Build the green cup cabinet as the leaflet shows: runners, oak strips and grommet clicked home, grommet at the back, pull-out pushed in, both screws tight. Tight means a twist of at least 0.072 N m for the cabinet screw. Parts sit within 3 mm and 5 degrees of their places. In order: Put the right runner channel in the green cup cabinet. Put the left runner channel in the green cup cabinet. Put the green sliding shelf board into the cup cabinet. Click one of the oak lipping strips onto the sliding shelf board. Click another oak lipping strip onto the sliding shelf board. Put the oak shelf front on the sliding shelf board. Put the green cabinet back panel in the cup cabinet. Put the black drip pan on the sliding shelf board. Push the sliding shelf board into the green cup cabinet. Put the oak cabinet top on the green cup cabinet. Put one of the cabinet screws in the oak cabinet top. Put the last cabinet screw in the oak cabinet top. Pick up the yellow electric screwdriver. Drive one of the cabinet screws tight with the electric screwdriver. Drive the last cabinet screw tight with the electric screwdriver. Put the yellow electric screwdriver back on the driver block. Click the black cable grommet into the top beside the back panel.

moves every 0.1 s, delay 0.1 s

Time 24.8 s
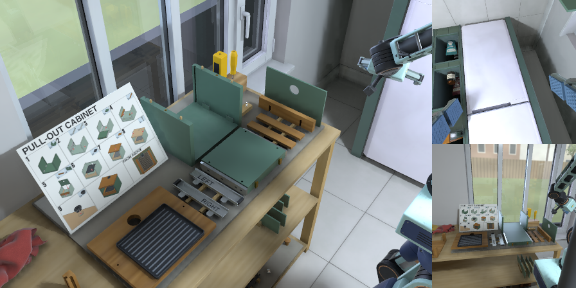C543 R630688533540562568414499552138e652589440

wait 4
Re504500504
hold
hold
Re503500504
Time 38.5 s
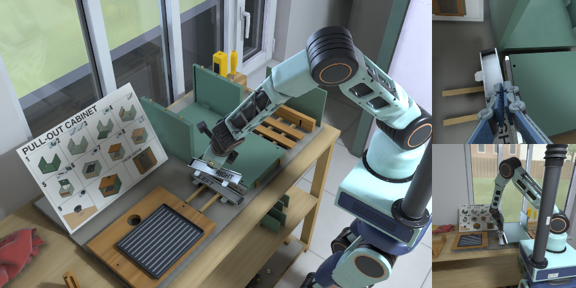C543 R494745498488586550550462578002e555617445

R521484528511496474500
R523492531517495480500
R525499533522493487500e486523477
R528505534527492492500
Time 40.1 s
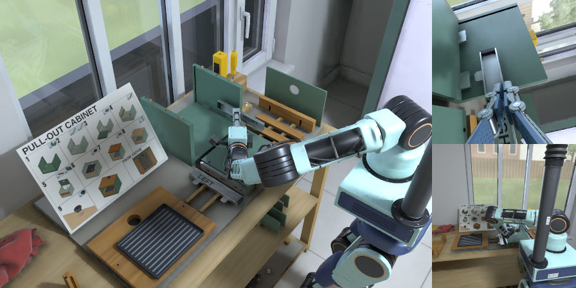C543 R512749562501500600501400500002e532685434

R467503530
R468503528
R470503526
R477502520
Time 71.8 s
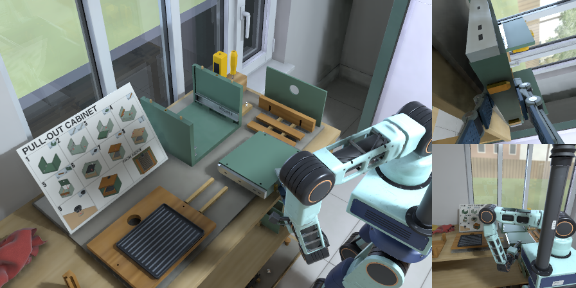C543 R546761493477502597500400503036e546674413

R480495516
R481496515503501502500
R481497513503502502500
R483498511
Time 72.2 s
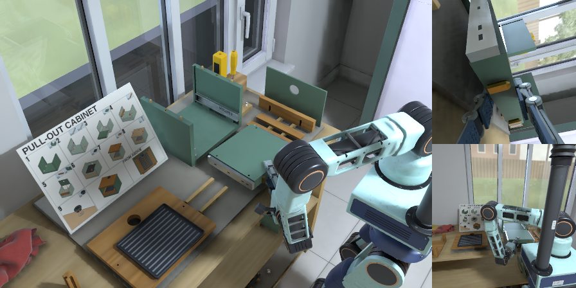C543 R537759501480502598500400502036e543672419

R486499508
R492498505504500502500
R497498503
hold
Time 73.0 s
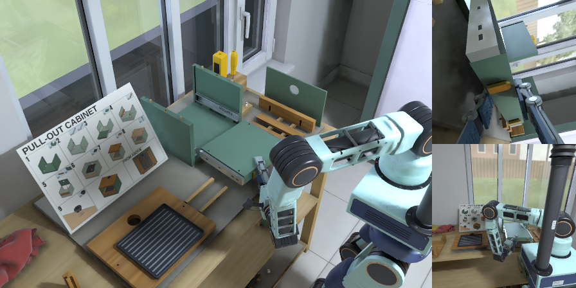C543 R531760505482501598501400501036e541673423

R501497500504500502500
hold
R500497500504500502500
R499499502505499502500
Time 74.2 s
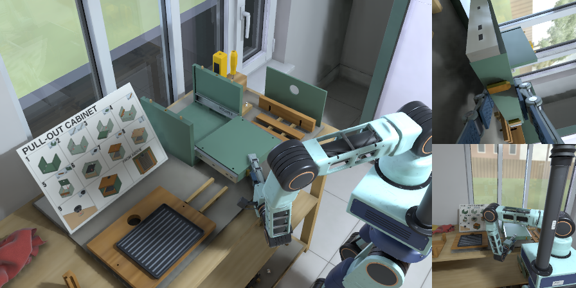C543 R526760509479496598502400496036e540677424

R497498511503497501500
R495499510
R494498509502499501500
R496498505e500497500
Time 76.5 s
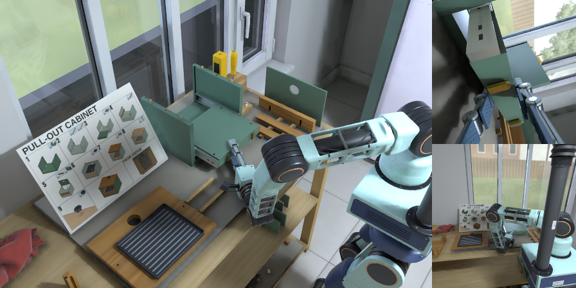C543 R510760527473495596503400495036e537680433

hold
hold
hold
hold
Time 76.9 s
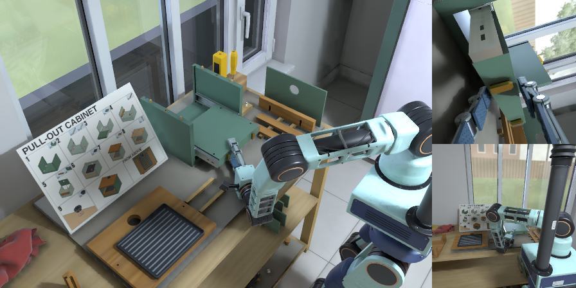C543 R510761527473496596503400496057e537680434

hold
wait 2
R502500495
R504500488
R506500479
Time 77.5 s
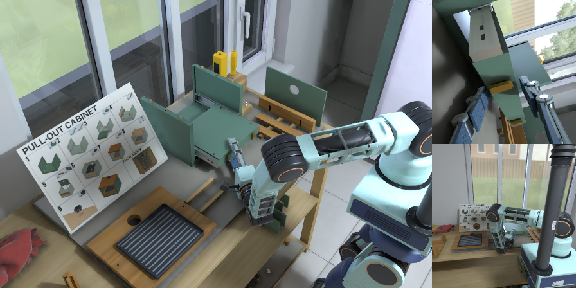C543 R510761526473496596503400496057e537680433

R508499472
R510495469499500501500
R512491469497501503500
R516485477493503508500
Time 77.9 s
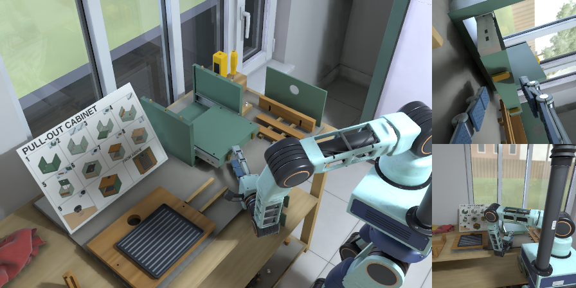C543 R513760515473496596504400497057e539678427

R519481487489505514487
R520482500483507517500
R518486511479507518500e507445517
R513494523475507515500e508444529
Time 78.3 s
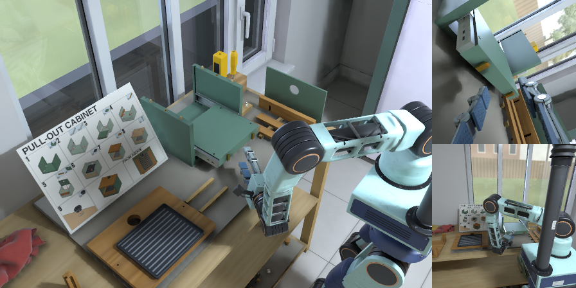C543 R521753509478509597522403514048e541661426

R509500530473507512500
R507504535471506509500
R506506535470505508500
R505506536469505509500
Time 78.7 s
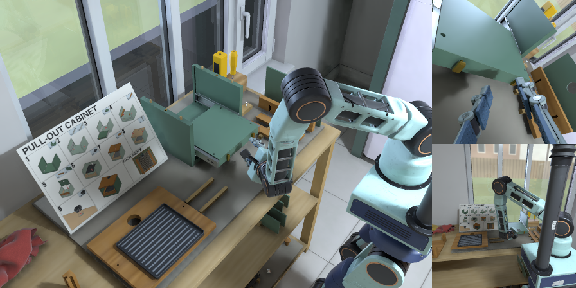C543 R526753521482542589541421546044e545637443

R505505535469504509500
R509504533470504508500
R514503531472504508500
R521501525476504507500
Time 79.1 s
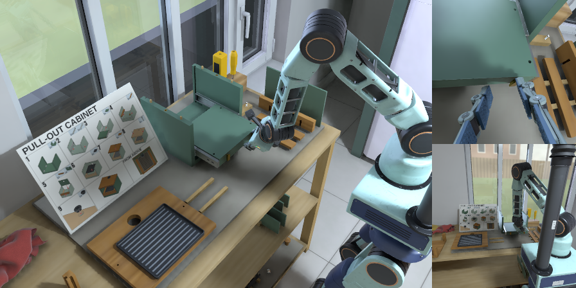C543 R529755536480575563553455571044e558619471

R529499520480503506500
R532498515483503505500e554486551
R534497513485503505500e554490542
R534497511486502504500e555494537
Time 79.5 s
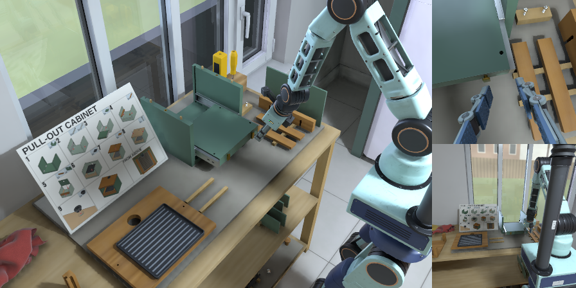C543 R541755546476589539561483578044e579611496

R529497510488502503500e550497531
R520498508492502503500
R510499504496501502500
hold
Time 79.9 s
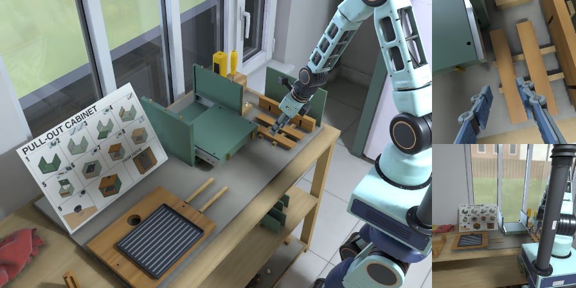C543 R553754550473593524564499577044e599609509

hold
hold
hold
hold
R499507501
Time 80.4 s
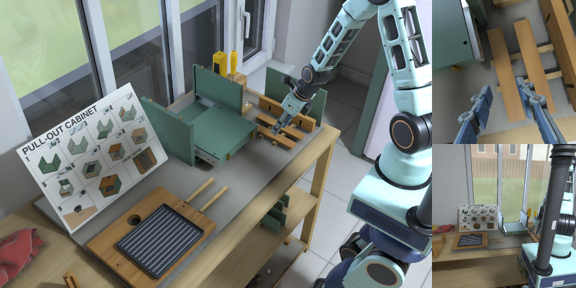C543 R554754550472593523564500577044e601609510

R499514503499500499500
R498521505
R498523506500501499500
R498521505
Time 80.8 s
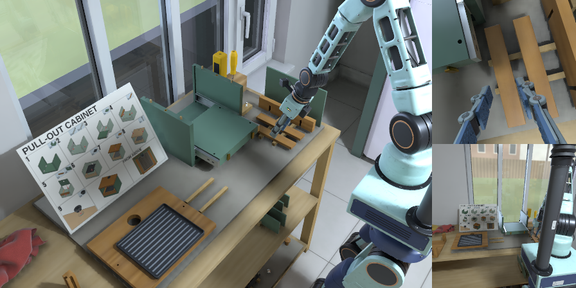C543 R554759552473594522564500577044e598613514

R497515504
R498507502
R499502501
hold
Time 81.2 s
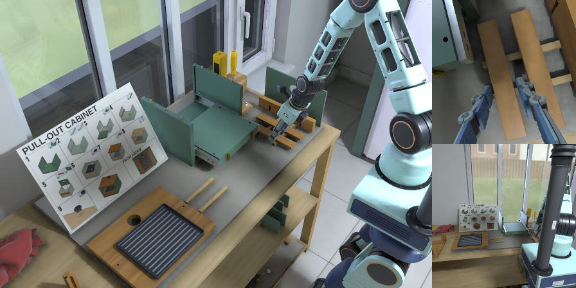C543 R553766553474594523565500576044e595618518

hold
R499502501500500500490
R499502501500500500490
R499502500500499500460
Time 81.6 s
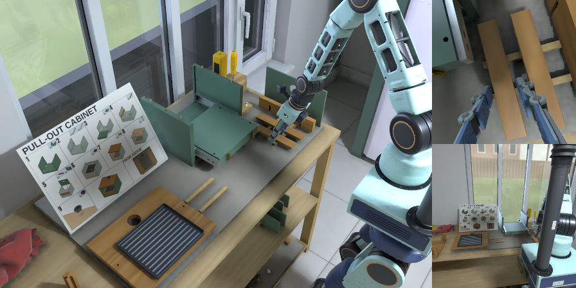C543 R553766553474594523565499576042e594618517

R499503500500500500490
R499502500500500501490
R500502500499500501490
hold
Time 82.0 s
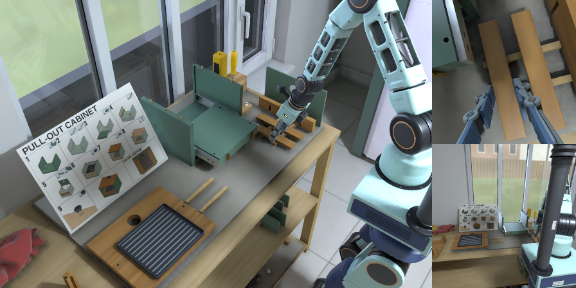C543 R553766553474594523565499576033e594618518

R499503500500500500500
hold
hold
hold
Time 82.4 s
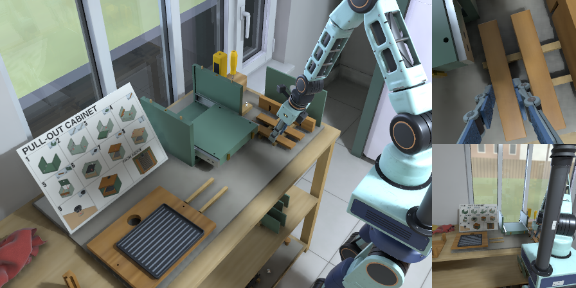C543 R553766553474594523565499576033e594618518

hold
R501498499
R502492496
R503479493
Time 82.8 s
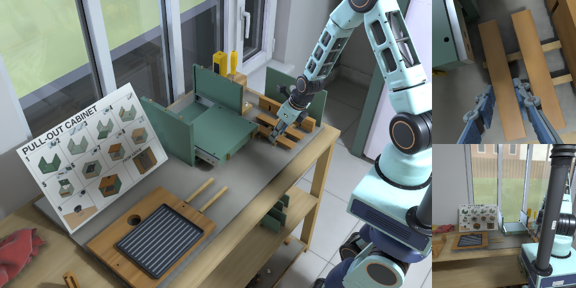C543 R553765553474594523565499576033e595618517

R504468489
R501463486
R495464483
R484472479
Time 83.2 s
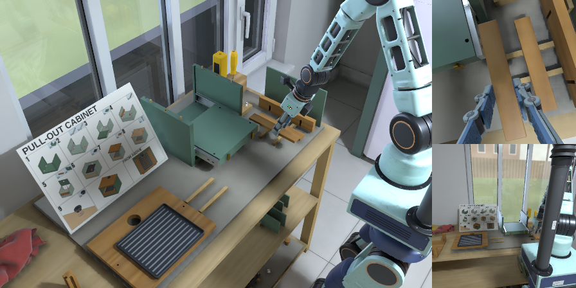C543 R554752548473594523565500576033e599608508

R473482477500499499500
R464491475
R459495474
R458497475
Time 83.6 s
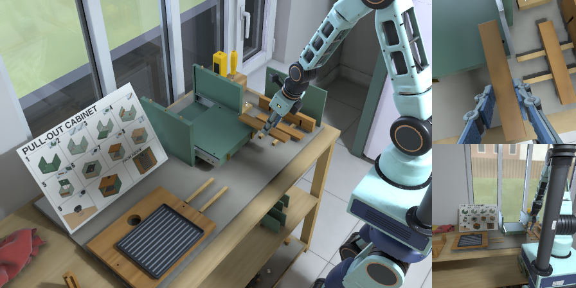C543 R541744538474594523564499577033e592602493

R456497476
R454499481
R452500485
R451502488
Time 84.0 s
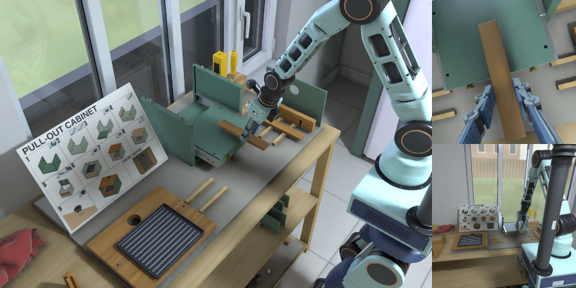C543 R522744528474594523564499577033e579605481

R451502490
R454502493
R456502496
R461503500
